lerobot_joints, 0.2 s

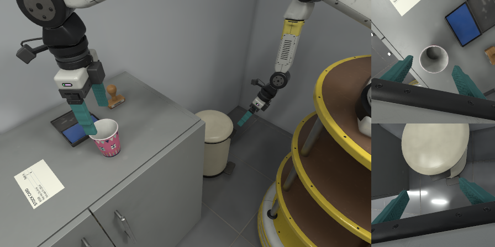R joints 8 88 3 100 -20 -27 1, 544 -44 484, 31 32 -90, 20 -94 -26, 110. L joints 36 51 -11 52 2 71 -1, 597 617 938, 0 0 -100, 66 -75 0, 87. Camera 148 764 1328, 50 -49 -71, -72 -69 -2
{"right_j1.pos": 8.4, "right_j2.pos": 88.3, "right_j3.pos": 3.5, "right_j4.pos": 100.2, "right_j5.pos": -20.3, "right_j6.pos": -26.9, "right_j7.pos": 0.6, "right_grip.pos": 100, "left_j1.pos": 35.9, "left_j2.pos": 50.9, "left_j3.pos": -10.7, "left_j4.pos": 52.4, "left_j5.pos": 1.5, "left_j6.pos": 71.0, "left_j7.pos": -1.0, "left_grip.pos": 79}

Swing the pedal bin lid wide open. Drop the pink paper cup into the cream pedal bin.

{"right_j1.pos": 11.4, "right_j2.pos": 96.6, "right_j3.pos": 4.3, "right_j4.pos": 93.7, "right_j5.pos": -26.4, "right_j6.pos": -31.1, "right_j7.pos": 1.7, "right_grip.pos": 100, "left_j1.pos": 35.9, "left_j2.pos": 51.0, "left_j3.pos": -10.7, "left_j4.pos": 52.3, "left_j5.pos": 1.5, "left_j6.pos": 71.0, "left_j7.pos": -1.0, "left_grip.pos": 79}
